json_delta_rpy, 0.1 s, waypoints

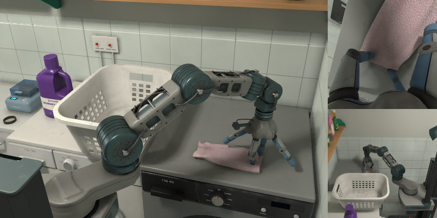R 502 -490 25, -5 2 -100, 96 -27 -6, 59, tips 0 -39 158, 124 0 138, 0 39 158, -124 0 138. Camera -529 -493 811, 81 28 -51, 31 -95 -3

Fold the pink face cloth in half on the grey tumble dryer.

{"arm": {"position": {"x": 0.7, "y": -0.9, "z": 7.9}, "rotation": {"roll": 0.4, "pitch": 1.4, "yaw": -4.0}, "grip": 0.23, "thumb": {"thumb_x": 0.0, "thumb_y": 13.0, "thumb_z": 0.0}, "index": {"index_x": 0.1, "index_y": 0.0, "index_z": -0.1}, "middle": {"middle_x": 0.0, "middle_y": -12.0, "middle_z": 0.0}, "ring": {"ring_x": -0.4, "ring_y": 0.0, "ring_z": 0.0}}}
